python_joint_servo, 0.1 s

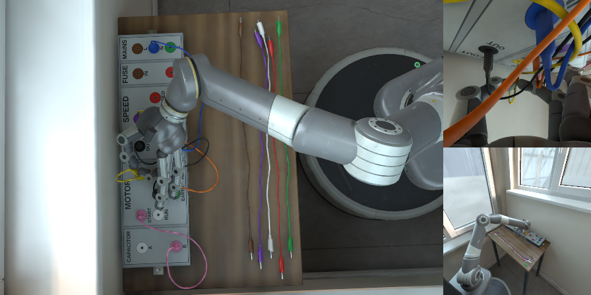R joints -13 41 -58 95 73 84 144, 762 -166 85, 73 37 -58, -41 91 6, 4, tips 0 -16 159, 30 94 176, 0 11 160, -30 94 177. Torso joints 506. Base. Camera 614 12 1373, -4 -11 -99, -90 43 -1
arm.servo_j([-0.220, 0.721, -1.019, 1.658, 1.272, 1.460, 2.508])
arm.gripper.move(0.004)
arm.move_thumb(0.000, -0.016, 0.159)
arm.move_index(0.030, 0.094, 0.176)
arm.move_middle(0.000, 0.011, 0.160)
arm.move_ring(-0.030, 0.094, 0.177)
torso.move(0.506)
base.move(0.000, 0.000, 0.000)

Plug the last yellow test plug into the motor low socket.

arm.servo_j([-0.220, 0.723, -1.018, 1.660, 1.275, 1.457, 2.506])
arm.gripper.move(0.000)
arm.move_thumb(0.000, -0.004, 0.151)
arm.move_index(0.030, 0.095, 0.176)
arm.move_middle(0.000, -0.007, 0.149)
arm.move_ring(-0.030, 0.095, 0.176)
